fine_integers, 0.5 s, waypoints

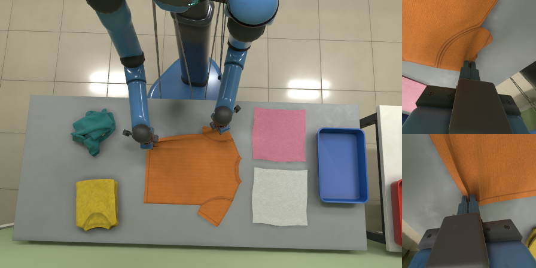R 420 -86 19, -1 1 -100, 98 18 0, 6. L 284 212 34, 0 0 -100, -79 -62 0, 4. Base. Camera 577 180 1452, -17 -3 -99, -21 98 1
41965,-8551,1884,-20111,-24021,-36,604,28439,21202,3386,28233,-13728,-18,409,0,0,0

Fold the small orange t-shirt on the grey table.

42705,-8416,3224,-20104,-24191,-77,108,31091,21666,7143,27401,-15333,2,217,-2,-29,2
